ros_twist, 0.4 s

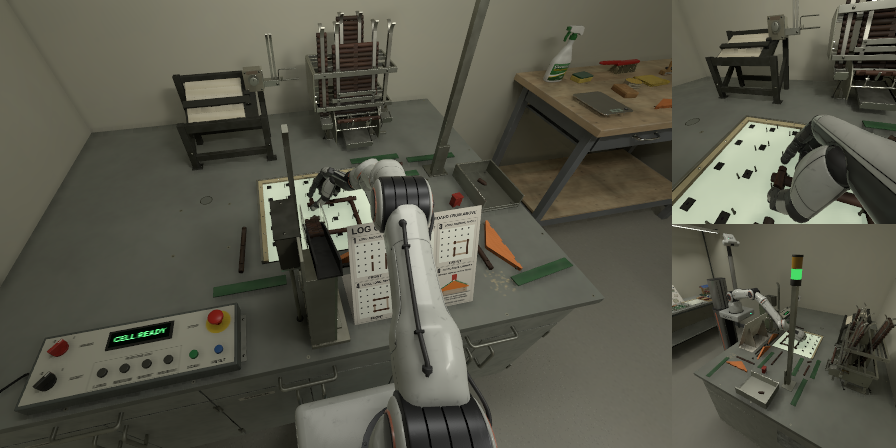R 886 45 841, 1 59 -81, 100 -1 1, 28, tips 21 33 176, 21 101 178, 9 62 102, -14 58 90, -31 57 79. Base. Head -12 47. Camera 21 140 1642, 67 -14 -73, -21 -98 0

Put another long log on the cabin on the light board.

twist: {linear: {x: -0.006, y: -0.002, z: 0.071}, angular: {x: -0.07, y: 0.03, z: 0.00}}
gripper: {position: 0.028}
thumb: {thumb_x: 0.001, thumb_y: -0.003, thumb_z: 0.000}
index: {index_x: 0.000, index_y: 0.000, index_z: 0.000}
middle: {middle_x: 0.000, middle_y: 0.003, middle_z: 0.004}
ring: {ring_x: 0.000, ring_y: -0.002, ring_z: 0.009}
little: {little_x: 0.001, little_y: -0.001, little_z: 0.007}
cmd_vel: {linear: {x: 0.000, y: 0.000}, angular: {z: 0.000}}
head: {pan: 0.00, tilt: 0.00}
